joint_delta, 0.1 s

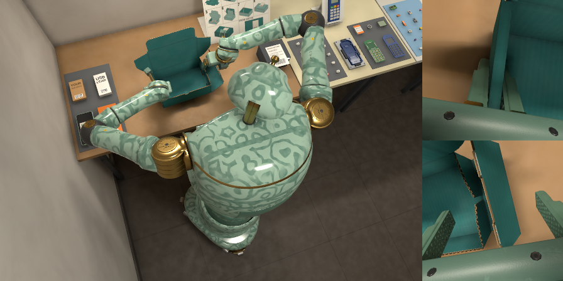R joints 116 23 -114 111 -124 75 -108, 501 -62 929, 33 7 -94, -1 -100 -8, 100. L joints 72 50 -88 117 55 -83 100, 523 203 826, 56 -2 -83, -2 -100 1, 11. Torso joints 277. Base. Camera -214 252 2046, 32 -15 -93, -32 -95 4

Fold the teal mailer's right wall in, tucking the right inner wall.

R506539533450642511362500 L490502496496473515497498 B500500500
